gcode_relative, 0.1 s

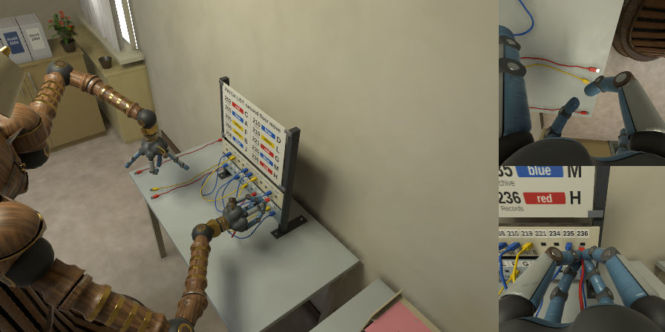R 851 -51 987, 98 18 0, 13 -70 -71, 2, tips 0 -10 177, 12 0 177, 0 11 177, -11 -1 177. L 514 385 949, 1 -3 -100, -45 -89 2, 20, tips 0 20 163, 140 0 163, 0 -20 163, -146 0 158. Base. Camera 374 -920 2049, 33 68 -65, 91 -42 2

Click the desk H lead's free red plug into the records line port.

T1 G91 G1 X0.0 Y0.0 Z0.0 A0.0 B0.0 C0.0 S0.0
T2 G91 G1 X-6.4 Y12.6 Z-5.2 A0.3 B0.1 C4.1 S20.8
